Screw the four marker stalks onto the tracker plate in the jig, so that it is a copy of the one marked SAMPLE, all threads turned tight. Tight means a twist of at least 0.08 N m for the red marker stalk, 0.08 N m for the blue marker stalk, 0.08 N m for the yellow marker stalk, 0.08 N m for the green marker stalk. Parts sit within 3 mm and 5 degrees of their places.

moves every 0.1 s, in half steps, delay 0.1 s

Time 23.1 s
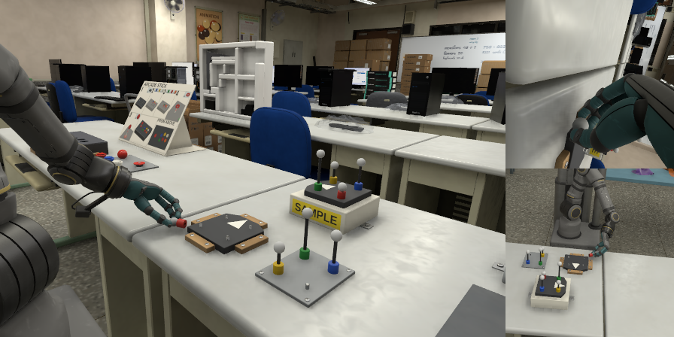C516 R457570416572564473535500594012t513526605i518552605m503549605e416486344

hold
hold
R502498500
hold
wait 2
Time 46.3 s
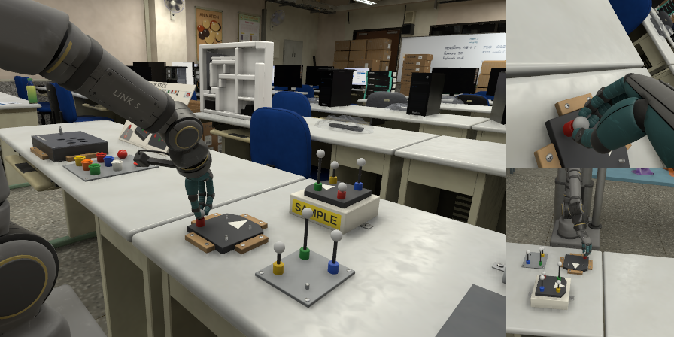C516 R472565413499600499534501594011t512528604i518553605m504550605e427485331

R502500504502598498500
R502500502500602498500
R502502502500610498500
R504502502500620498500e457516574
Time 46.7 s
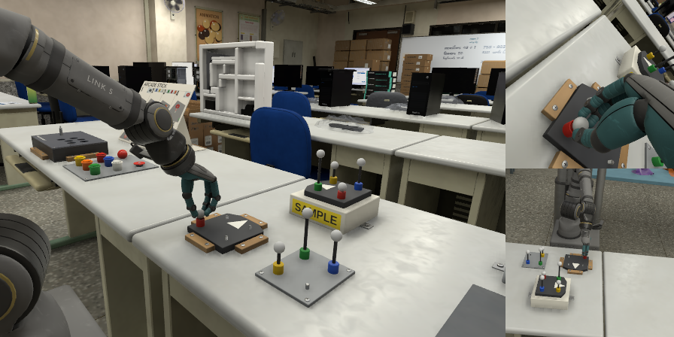C516 R472565413499600500579501561011t512527604i518552605m504550605e415486335

R504500504500626498500e468520589
R504498502500630498500
R504500502500632498500
R502502502500634500500t504512496i499494498
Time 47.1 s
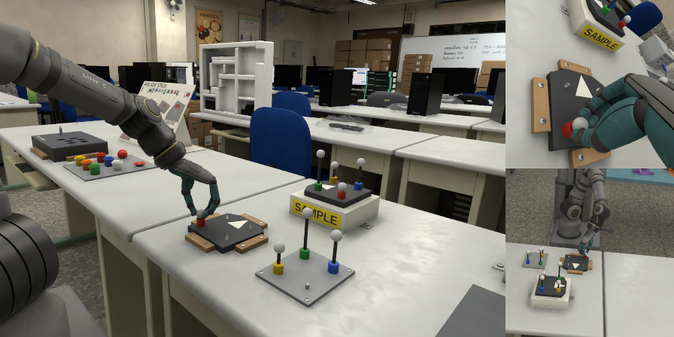C516 R473565414500600501600500494011t512527604i518552605m504550605e409489348

R502504502498634502500
R502504502498632502500
R502504502498610502500t502506498i500497499m500498499
R500502502498568502500t499500500i501500500m500499500
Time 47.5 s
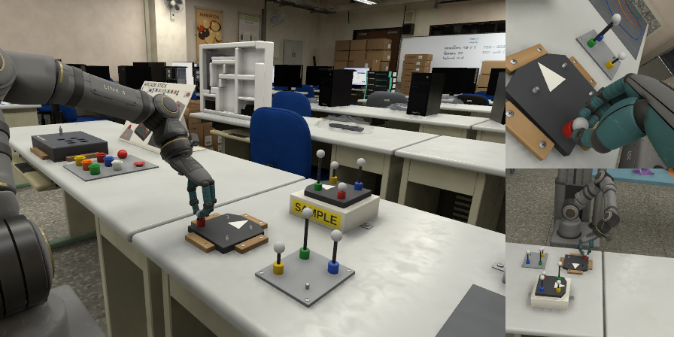C516 R473565414501600500568499426011t512527604i518552605m504550605e404500369

Rt500499500i500501500m500501500
R500500502500510502500t500499500i500502500m500502500
Rt501498500i500502500m500503500
Rt501497500i500503500m500503500
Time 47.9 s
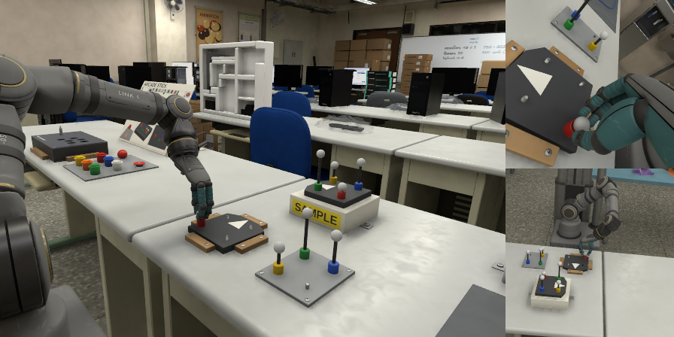C516 R473566414501600499551499414015t511525604i518554605m504552605e406505377

R502498500t501494500i500507500m500508500
Rt501495500m500506500
Rt501497500i499504500
Ri499500500
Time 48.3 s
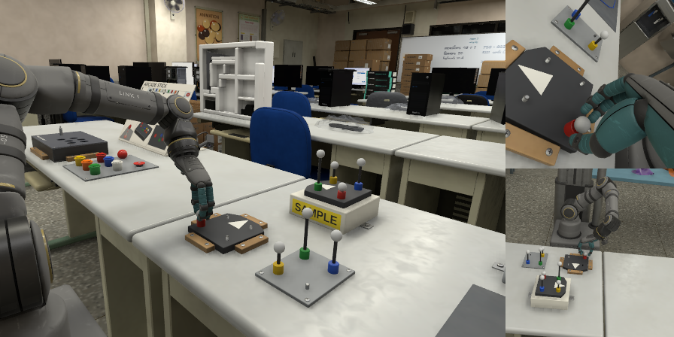C516 R473566414501600500550499414027t512520604i518560605m504559605e406505377

R502498500500474502500e497482478
R502498500500430502500
R500498498500390500500
R500496498500366500500e503422372
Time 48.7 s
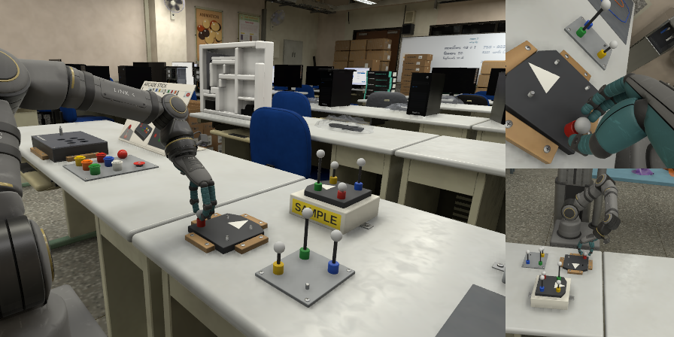C516 R473565414500600500568500427027t512520604i517559605m504559605e406503374

R500498500500358500500
R500502500500354500500e540434362
R498508500500356500500e537456376
R498508500500358500500e538470394
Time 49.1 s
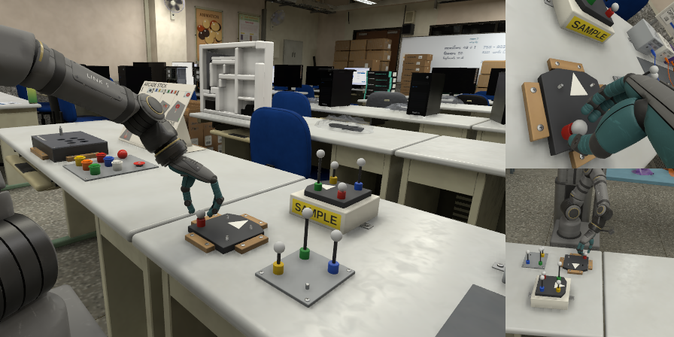C516 R473565414500600500600500499027t512520604i517559605m504559605e408490352

R498506500500366500500
R500502500500380498500
R502500498502392498500
R504500498500400498500
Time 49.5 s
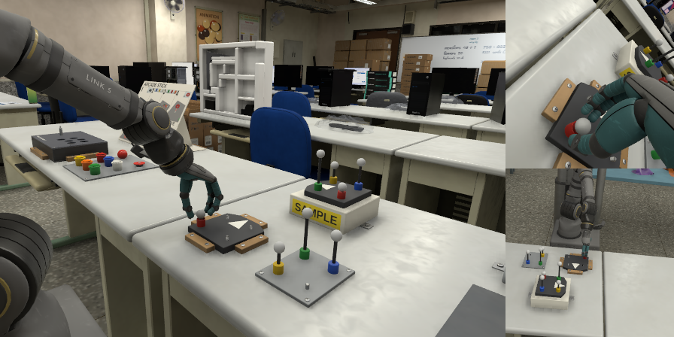C516 R472565414499600500574501568027t512520604i517559605m504559605e415486336

R506500498500404500500
R506500500500404500500
R504500500502396500500
R504498502502380500500
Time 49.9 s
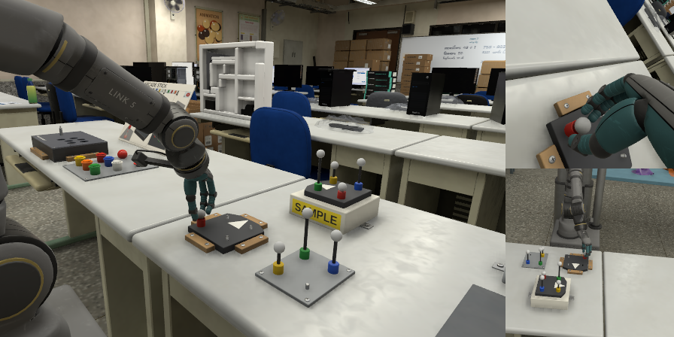C516 R472566413499600498527502596027t512520604i517559605m504559605e425485331

R502498502504366500500
R504496502504356500500
R504498500504354500500
R504498500502354502500
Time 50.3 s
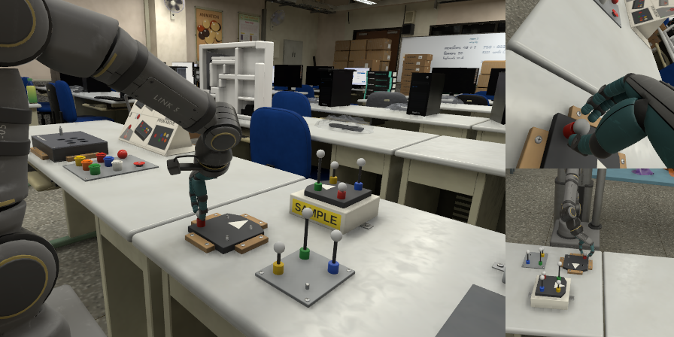C516 R472566414501600499453501588027t512519604i517559605m504559605e435485341

R502500498500354502500
R502500498498354502500
R502500498498374502500
R504500498498420502500
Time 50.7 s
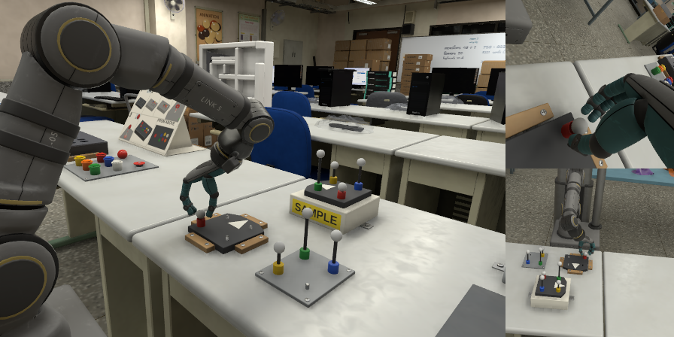C516 R472565414500600500403500525027t512519604i517559605m504559605e445491357

R502500498500462500500
hold
hold
hold
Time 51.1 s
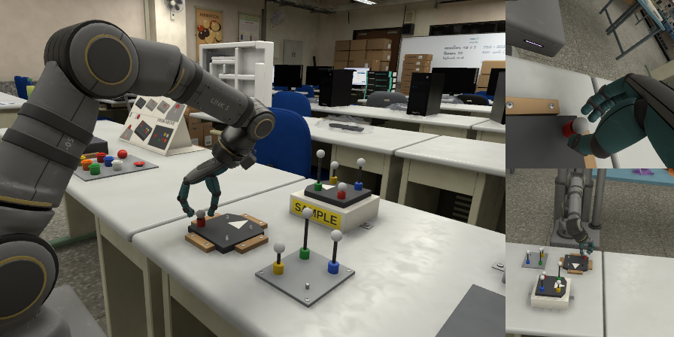C516 R473566414500600500400500499027t512519604i517559605m504559605e449495362

R502498500t500502500m500498500
R504498500m500499500
Rt501506499i500497500m500498499
Rt500504500m500496500
Rt500504500i500497500m500495500
Ri500497501
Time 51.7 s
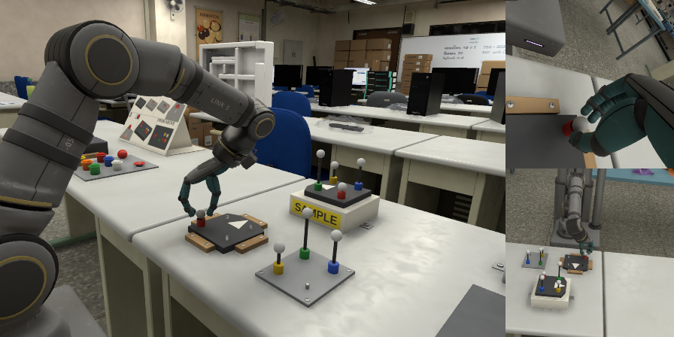C516 R473565414500600500400500499021t513524604i517557605m504557605e449495362

Rt500503500i500497500m500495500
Rt500503500i500496500m500495500
Rt500504500i500494500m500495500
Rt500501500i500499500m500500499
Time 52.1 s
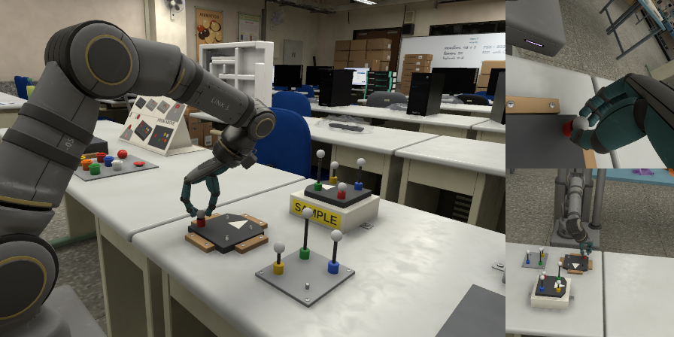C516 R473565414500600500400500499014t513526604i517554605m504551606e449495362

Rt501506498i500496499m500499499
Rt501511496i500494497m500498498
Rm500497499
R500500500500508500500t501508498i500495498
R500500500500546500500i500494498m500497499
R500500500500590500500
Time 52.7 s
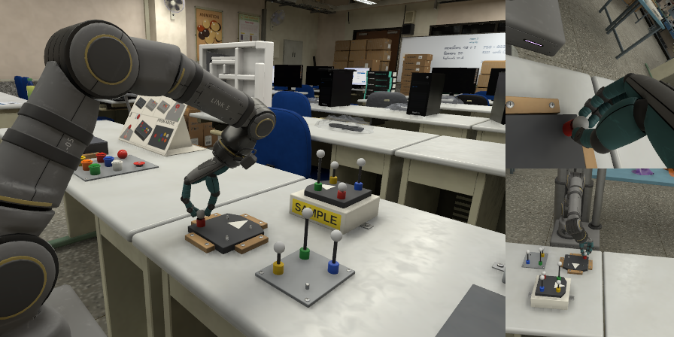C516 R473565414500600500400500502012t513527604i518553605m503551605e449495362

R500500498500624500500t501508498
R500500498500640502500
R502500500500644502500t502511497i499493498m500497499
R502500500502646502500t502512496i499492498
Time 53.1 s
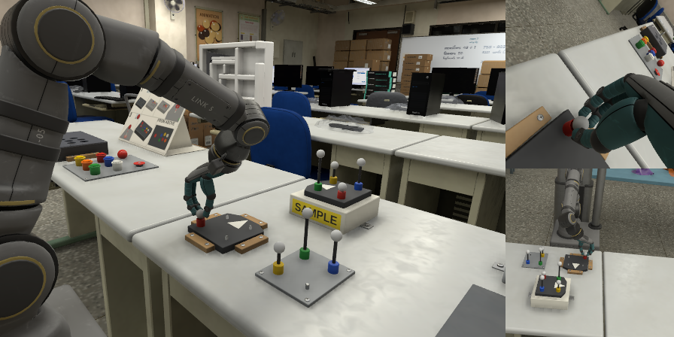C516 R473566414501600499424501565012t512527604i518553605m503550605e443489352

R500500500502646500500t503513496m500496499
R500500498500644500500
R500500500500634500500
R500500502502624500500i499491497m501497499e432500461
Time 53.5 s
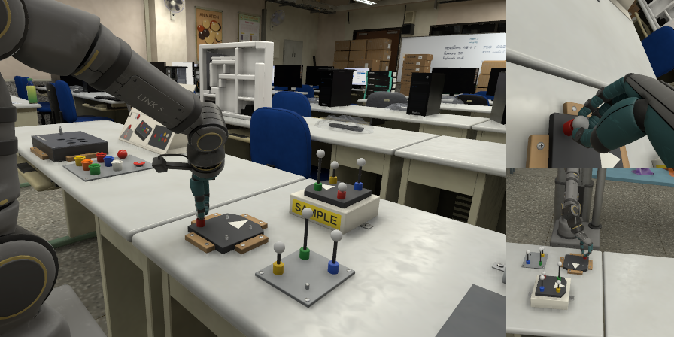C516 R473566413500600498497502600011t512528604i518553605m503549605e431485337

R502498502504612498500
R502498504502604498500e421508515
R500500504502600498500
R502500504500604498500
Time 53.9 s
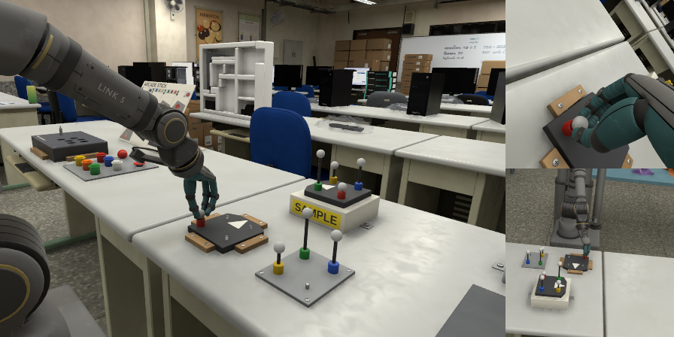C516 R473565413499600500558501581011t512528604i517553605m504549605e420485332

R502500504500616498500
R504500504500628498500e414540598
R504500502500638498500
R504502502498644498500
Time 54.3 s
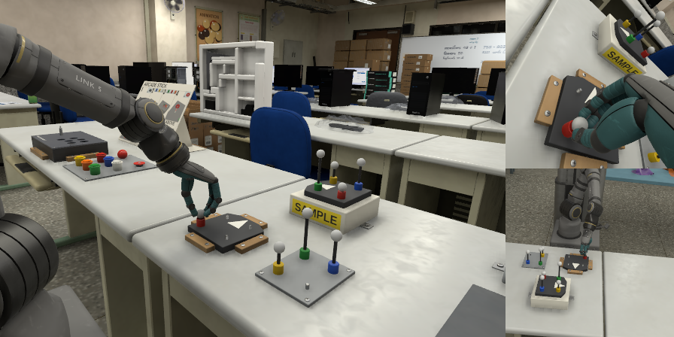C516 R473565414499600501596500527011t512527604i517552605m504549605e406489343

R502504502498646500500i500494498
R502506502498646500500
R502506502498646502500
R502504502498628502500t503508498i500497499m500498499
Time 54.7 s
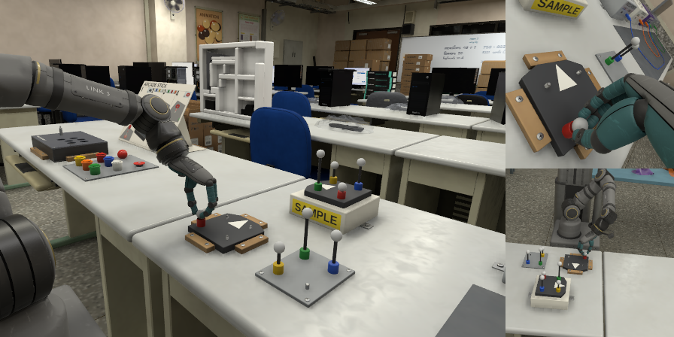C516 R473565413501600501585500447011t511527604i518551605m504549605e398500364

R502504502498586502500t501501500i500499500m500499500
Rt501499500i500501500m500501500
R502502502t501499500i500502500
Rt502499500i500503500m500502500
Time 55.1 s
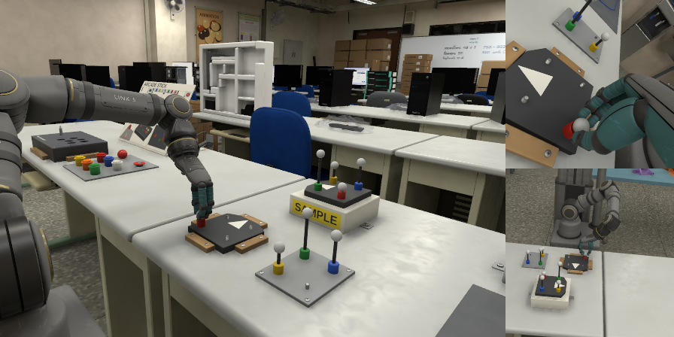C516 R473566413501600500551499414014t510525604i518552605m504551605e402510379

Rt501498500i500503500m500502500
Rt502494500i500506501m500508500
Rt501495500i500504501m500509500
Rt501497500m500506500
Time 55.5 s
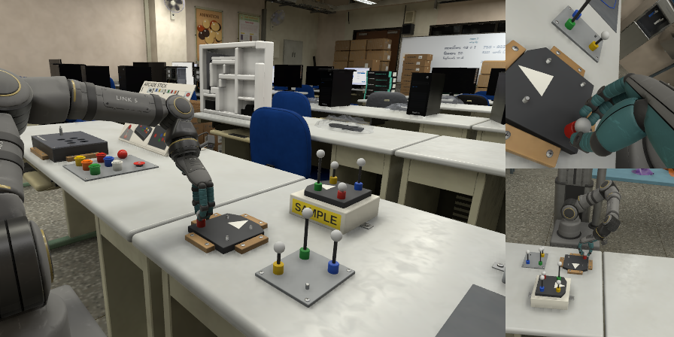C516 R473566414500600500551500414022t511521605i518557605m504555605e403510379

Ri500501500
R500498500500484500500t501500500
R502498500500440500500i500501500
R502498500500398500500e468442413
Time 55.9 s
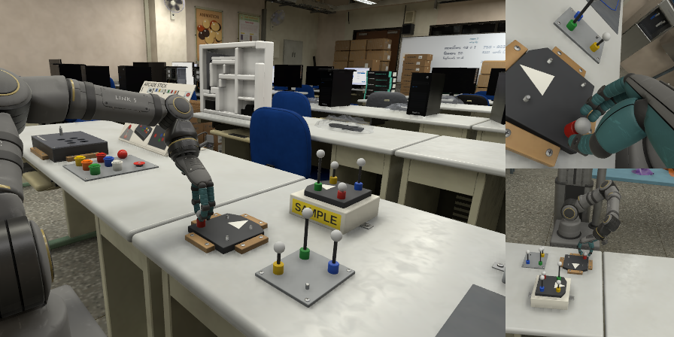C516 R473566414500600500555500416027t512519604i518558605m504560605e403510379

R500498498500370500500
R500498498500358500500
R500500500500354500500
R500502500500356500500
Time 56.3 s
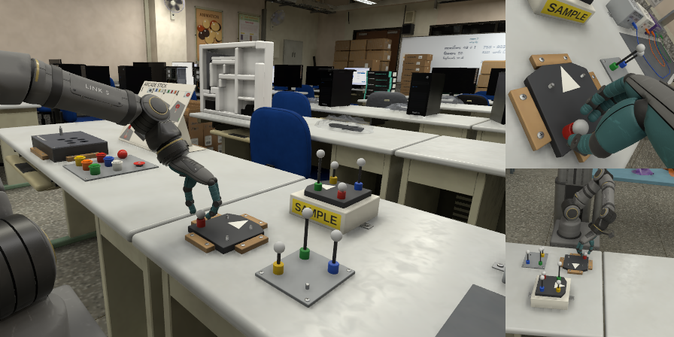C516 R473565414500600500596500474027t513519604i518559606m504560605e398499363

R498504500500360500500
R498506498500366500500
R500508498500378500500
R502506498500392500500
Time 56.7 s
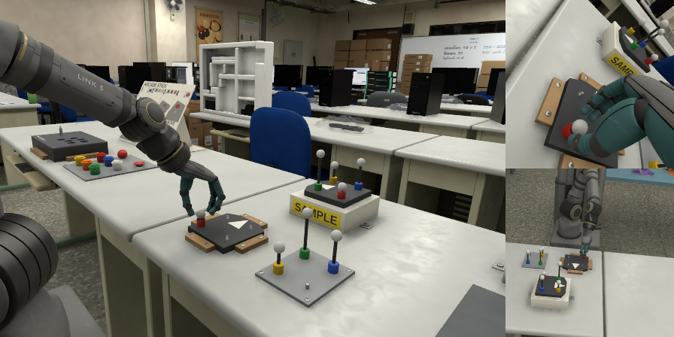C516 R473565414499600500586500551027t513519604i518559606m504560605e408488341

R504506498500400498500
R504504498500404498500
R504502500500404498500
R504500500500400500500
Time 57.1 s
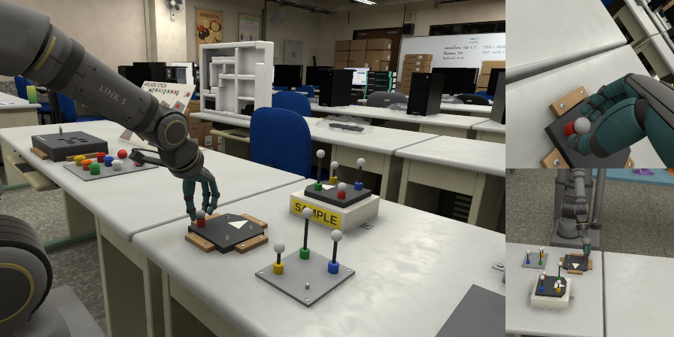C516 R472566413500600499544501590027t513519604i518559606m504560605e421485332

R504498502500384500500
R504496502502370500500
R504496502504358500500
R504498500504354502500
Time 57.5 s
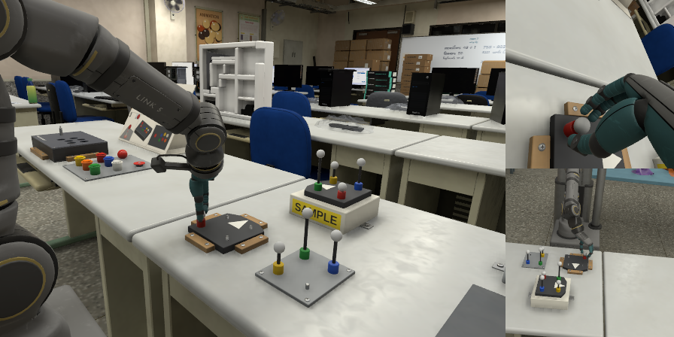C516 R473566414500600498479502598027t513519604i518559606m504560605e431485337

R502500500502354502500
R504500498500354502500
R502500498500354502500
R504500498500364502500
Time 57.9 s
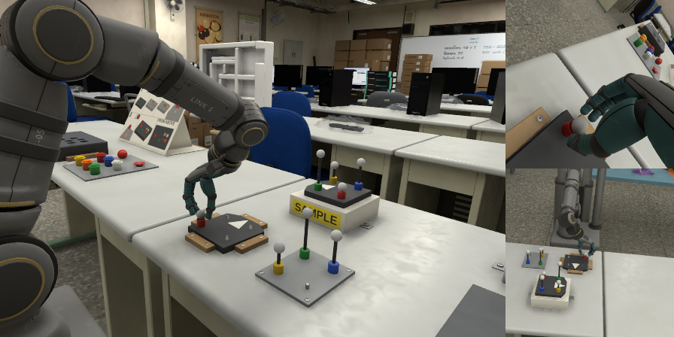C516 R473566414501600500413501549027t513519604i518559606m504560605e443489352

R504500498500406502500
hold
hold
hold
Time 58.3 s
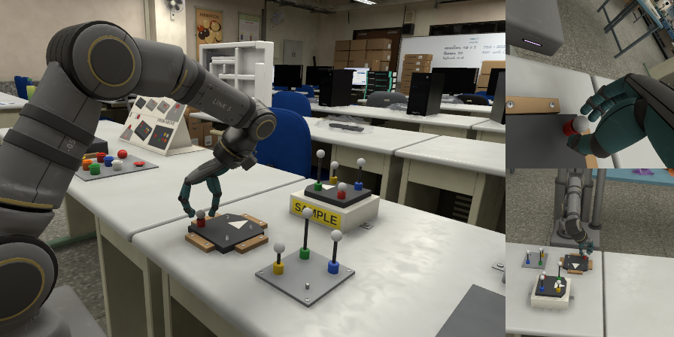C516 R473566414500600500400500500027t513519604i518559606m504560605e450495361

hold
Rt500501500i500499500m500499500
R500498500500500498500t500502500i500498500
Rt500507499i500495499m500498499
Rt500505500i500495500m500495500
Rt500504500i500495500
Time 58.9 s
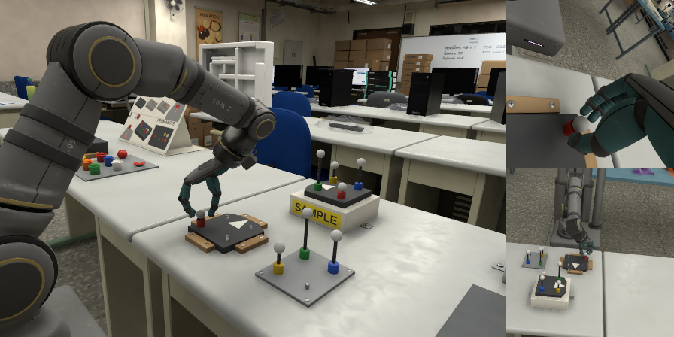C516 R473566414500600500400500500024t513521604i518557605m504559605e450495361

Rt500503500i500496500m500496500
Rt500503500i500499500m500495500
Rt500504500m500495500
Rt500499500m500495500
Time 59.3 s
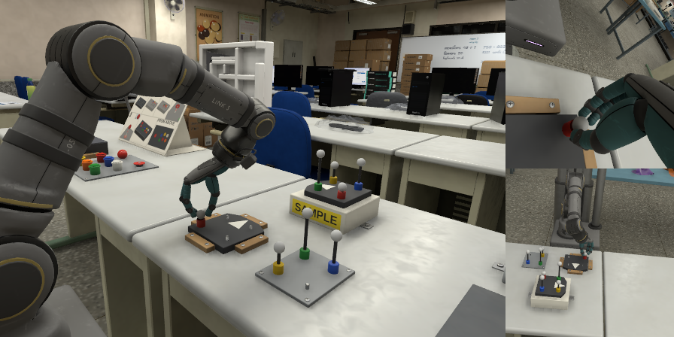C516 R473566414500600500400500500016t513525604i518554606m504553605e450495361

Rm500495500
Rt500504499i500496499m500499499
Rt501510497i499493498m500498498
R502500498500506500500t501511497i499492498m500498498
R500500498500546500500
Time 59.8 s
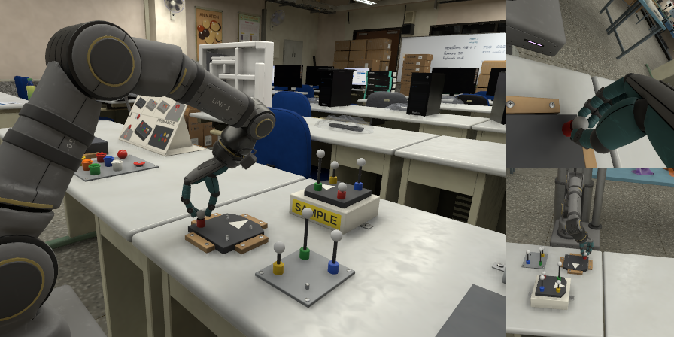C516 R473566414501600500400501500012t513527604i518553605m503550605e450495361

R500500500500590500500i500493498m500497499
R500500500500626500500
R500500500500640502500
R502498500502644502500t502510497i499493497
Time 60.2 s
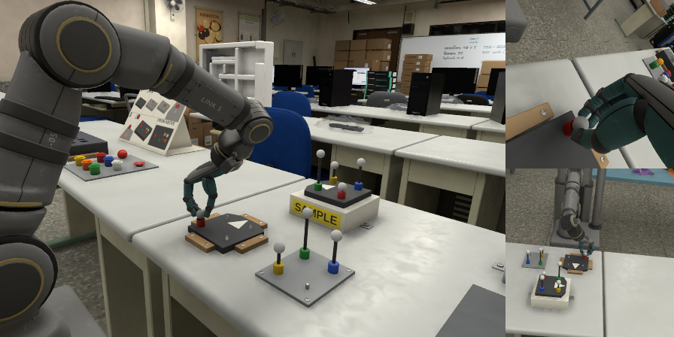C516 R473566414501600499412501548012t512527604i518552605m503550605e446491355

R502500498502644500500t502512497i499492497
R502500498502644500500t502513496i499491497m500497499
R502500498500644500500
R502500500502634500500
